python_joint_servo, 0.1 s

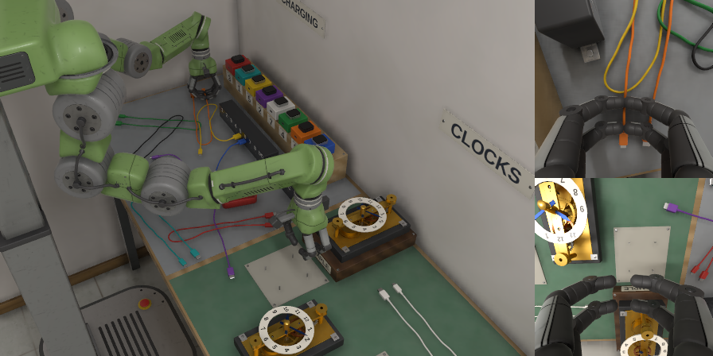R joints 33 -16 77 50 123 144 0, 434 -421 947, 0 1 -100, 0 100 1, 16, tips 18 -16 130, 18 16 130, -18 16 131, -18 -16 131. L joints 27 38 4 48 147 118 99, 561 412 816, -4 -14 -99, -97 26 0, 0, tips 18 6 133, 18 -6 133, -18 -7 130, -18 8 130. Torso joints 750. Base. Camera -67 -1144 1966, 36 64 -68, 87 -49 -1
right.servo_j([0.571, -0.277, 1.340, 0.873, 2.152, 2.517, 0.005])
right.gripper.move(0.016)
right.move_thumb(0.018, -0.016, 0.130)
right.move_index(0.018, 0.016, 0.130)
right.move_middle(-0.018, 0.016, 0.131)
right.move_ring(-0.018, -0.016, 0.131)
left.servo_j([0.473, 0.663, 0.075, 0.830, 2.563, 2.052, 1.725])
left.gripper.move(0.000)
left.move_thumb(0.018, 0.006, 0.133)
left.move_index(0.018, -0.006, 0.133)
left.move_middle(-0.018, -0.007, 0.130)
left.move_ring(-0.018, 0.008, 0.130)
torso.move(0.750)
base.move(0.000, 0.000, 0.000)

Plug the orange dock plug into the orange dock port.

right.servo_j([0.573, -0.280, 1.342, 0.874, 2.152, 2.517, 0.003])
right.gripper.move(0.017)
right.move_index(0.018, 0.016, 0.131)
right.move_ring(-0.018, -0.017, 0.131)
left.servo_j([0.458, 0.484, 0.253, 1.010, 2.381, 2.327, 1.511])
left.move_thumb(0.018, -0.015, 0.115)
left.move_index(0.018, 0.025, 0.105)
left.move_middle(-0.018, 0.020, 0.109)
left.move_ring(-0.018, -0.019, 0.108)
